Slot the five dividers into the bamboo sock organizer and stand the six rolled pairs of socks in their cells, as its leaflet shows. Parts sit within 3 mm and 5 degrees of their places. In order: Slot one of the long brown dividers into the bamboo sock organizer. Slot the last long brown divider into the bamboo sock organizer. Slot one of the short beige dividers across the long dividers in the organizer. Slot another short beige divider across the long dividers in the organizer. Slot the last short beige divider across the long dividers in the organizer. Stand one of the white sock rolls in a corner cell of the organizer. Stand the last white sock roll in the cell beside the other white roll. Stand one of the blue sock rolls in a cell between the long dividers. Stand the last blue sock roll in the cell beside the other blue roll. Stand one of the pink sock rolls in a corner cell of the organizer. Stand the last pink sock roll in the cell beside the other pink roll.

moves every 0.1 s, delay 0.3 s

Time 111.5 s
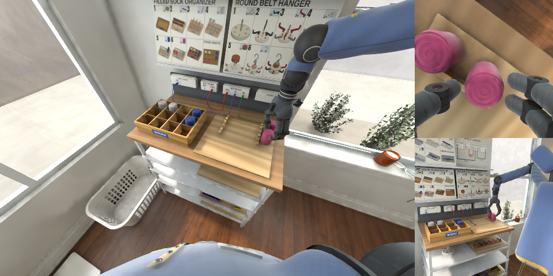C547 R576616366500600500514500401056t500460677i515538678m485538678e659491308

hold
R498499499
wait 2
R499498499
hold
Rt500503500i500497501m500496500
Rt500505500i500496501m500494500
Rt500505500i500495500
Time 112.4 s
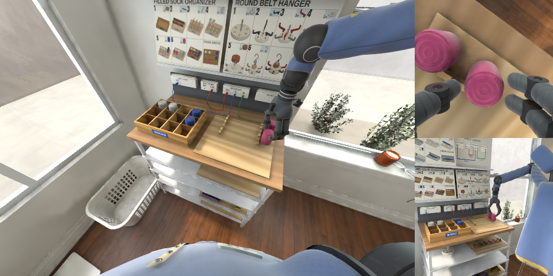C547 R575616366500600500514500401056t500460677i515538678m485538678e659491308

Rt500505500i500494500m500494500
Rt500505500i500494500m500494500
Rt500505500i500495500m500494500
Rt500500499i500495500m500499500
Rt500501500i500499500m500498499
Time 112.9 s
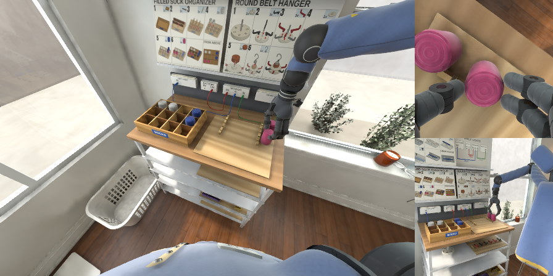C547 R575616366500600500514500401045t500465677i515533678m485532678e659491308

Rt500505499i500497499m500495498
Rt500507499
Ri500497499
Rm500496499
hold
Re503506501
Re506513502
